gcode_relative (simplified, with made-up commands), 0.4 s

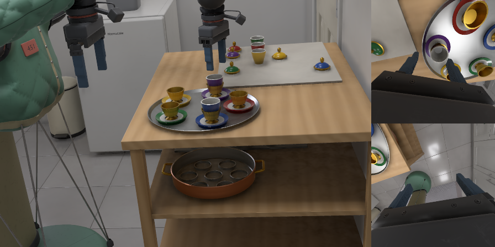R 513 -432 243, 0 0 -100, 0 -100 0, 110. L 717 37 111, 0 0 -100, -34 -94 0, 70. Base. Camera 972 -1501 594, -21 89 -40, 98 19 -9

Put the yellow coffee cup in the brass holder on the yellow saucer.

T1 G91 G1 X0.1 Y0.9 Z0.3
T2 G91 G1 X27.8 Y83.5 Z4.2
